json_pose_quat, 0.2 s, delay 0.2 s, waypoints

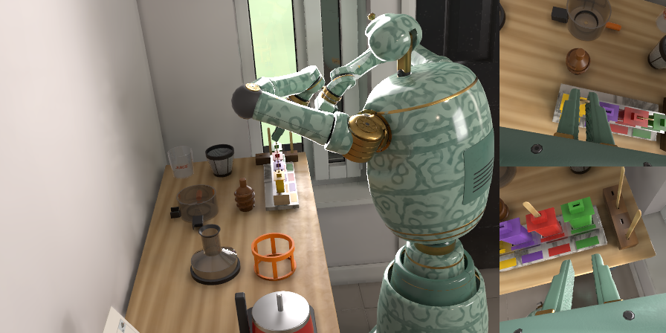R 511 -36 176, 45 39 -80, 66 -75 1, 23. L 453 196 247, 40 39 -83, 69 -72 0, 9. Base. Camera -739 1445 1040, 65 -61 -46, -72 -69 -10
{"right": {"position": [0.511, -0.036, 0.176], "rotation": [0.107, -0.889, -0.334, -0.296], "gripper": 0.023}, "left": {"position": [0.453, 0.196, 0.247], "rotation": [0.110, -0.887, -0.358, -0.270], "gripper": 0.009}, "base": [0.000, 0.000, 0.000]}

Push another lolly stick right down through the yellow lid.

{"right": {"position": [0.511, -0.037, 0.176], "rotation": [0.111, -0.886, -0.334, -0.302]}, "left": {"position": [0.454, 0.197, 0.242], "gripper": 0.008}}
